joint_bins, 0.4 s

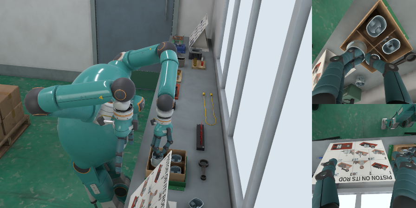R joints 80 142 -52 108 126 -105 -92, 203 -526 337, 0 0 -100, 0 100 0, 126, tips 0 -75 146, 12 74 147, -12 74 147. L joints 142 6 -102 83 -50 55 132, 311 -221 127, 1 -10 -99, 74 67 -6, 3, tips 0 9 144, 12 -10 146, -12 -11 145. Torso joints 461. Base. Camera 374 -1322 982, -8 87 -49, 99 12 5

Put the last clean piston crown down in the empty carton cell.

128 128 128 128 128 128 128 255 128 128 128 128 128 128 128 128 128 117 115 115 129 117 108 132 0 128 128 128 128 128 128 128 128 128 128 128 128 128
